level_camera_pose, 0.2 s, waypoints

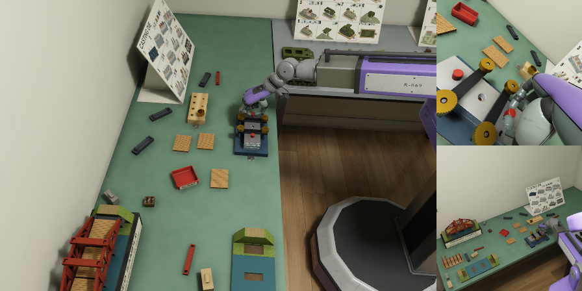R 147 919 962, 4 100 -2, -100 4 1, 0, tips 18 35 104, 19 59 104, 7 33 76, -8 29 69, -17 31 61. Base. Camera 975, 1 75 66, 100 -2 0
R537730490504600498400504501000t500500500i500500500m500500500r500500500l500500500 B500500500

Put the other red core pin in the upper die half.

R537730491504600498400504501000t500502498i501496498m500500501r500500498l501500501
